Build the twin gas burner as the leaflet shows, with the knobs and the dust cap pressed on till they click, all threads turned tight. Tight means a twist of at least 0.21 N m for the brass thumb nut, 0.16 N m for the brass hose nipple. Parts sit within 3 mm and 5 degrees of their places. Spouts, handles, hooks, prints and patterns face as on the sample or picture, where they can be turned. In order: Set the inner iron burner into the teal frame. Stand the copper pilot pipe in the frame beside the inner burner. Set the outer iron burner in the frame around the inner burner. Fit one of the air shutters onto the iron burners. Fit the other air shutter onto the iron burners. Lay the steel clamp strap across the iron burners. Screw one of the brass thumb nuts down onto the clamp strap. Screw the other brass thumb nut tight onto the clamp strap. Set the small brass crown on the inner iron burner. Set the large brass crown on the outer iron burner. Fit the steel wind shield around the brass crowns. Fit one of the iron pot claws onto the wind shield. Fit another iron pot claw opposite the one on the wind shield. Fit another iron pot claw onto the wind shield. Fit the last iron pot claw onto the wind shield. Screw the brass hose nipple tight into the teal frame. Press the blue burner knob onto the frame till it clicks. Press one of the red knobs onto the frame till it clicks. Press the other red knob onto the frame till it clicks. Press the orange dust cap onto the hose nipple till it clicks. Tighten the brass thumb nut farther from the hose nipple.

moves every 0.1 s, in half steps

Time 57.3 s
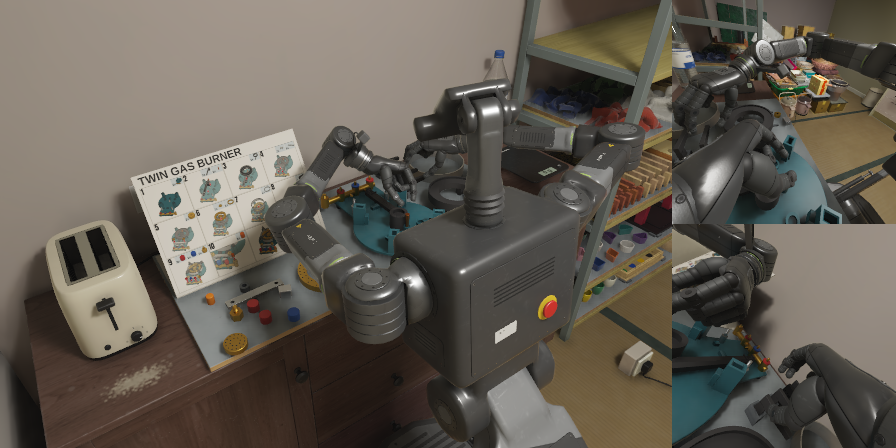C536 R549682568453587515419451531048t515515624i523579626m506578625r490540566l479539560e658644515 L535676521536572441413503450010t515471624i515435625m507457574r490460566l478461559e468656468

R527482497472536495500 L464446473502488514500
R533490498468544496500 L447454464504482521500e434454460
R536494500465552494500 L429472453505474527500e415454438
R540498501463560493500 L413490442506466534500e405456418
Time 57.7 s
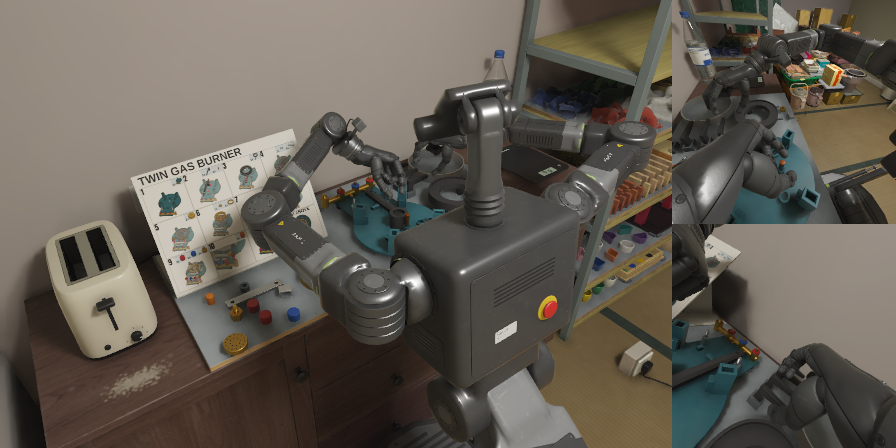C536 R556680568460591508431464563048t515515624i523579626m506578625r490540566l479539560e661642512 L525668515532579448421493440010t515471624i515435625m507457574r490460566l479461559e454647459

R540496503463562491500 L404496436508462536500e409458405
R542496501463564490500 L402498434510460536500e419454396
R544498502466566488500 L404496434510460534500
R544500502468566486500 L404498434511460530500
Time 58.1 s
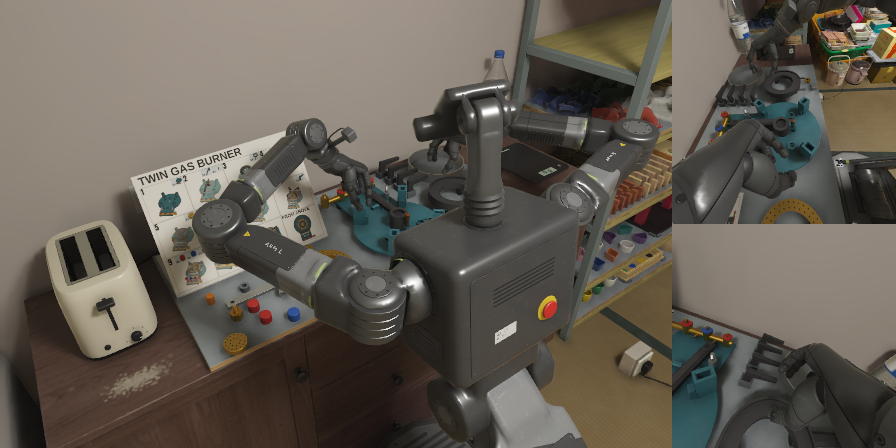C536 R565680568468595501466488593048t515515624i523579626m506578625r490540566l479539560e661641512 L505668502524589461445480419010t515471624i515435625m507457574r490460566l479461559e437638438

R544500504468566484500 L402498434511458528500
R542498501469566482500 L402498434513456529500
R540498501469566480500 L404498436514456527500e469480385
R540500501471566481500 L405498437514456525500
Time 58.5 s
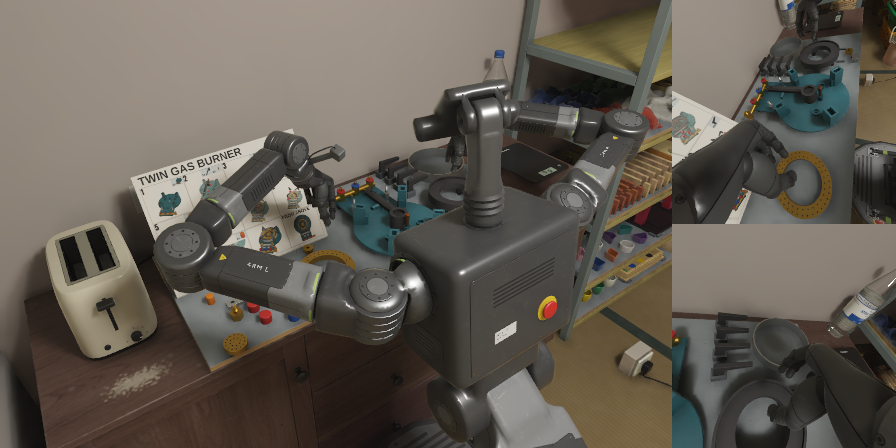C536 R575680569478597492513511599048t515515624i523579626m506578625r490540566l479539560e655636517 L484669489516596476477480405010t515471624i515435625m507457574r490460566l479461559e428634414

R542504501473566479500 L404498434516456523500
R539510499477560480500 L404500434517456521500
R529520499483546483500 L404500434517454519500
R516526499490528488500 L413500440517458517500
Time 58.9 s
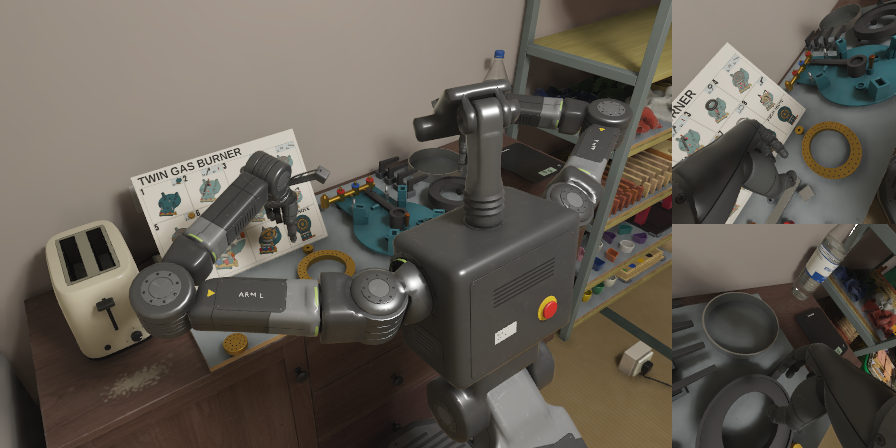C536 R583682569486598485554520582048t515515624i523579626m506578625r490540566l479539560e648632522 L464669477506599492512491401010t515471624i515435625m507457574r490460566l479461559e427637389

R508518499 L433498454514468513500
R502506498498502498500 L455498468509478508500
L478498484505488505500
hold
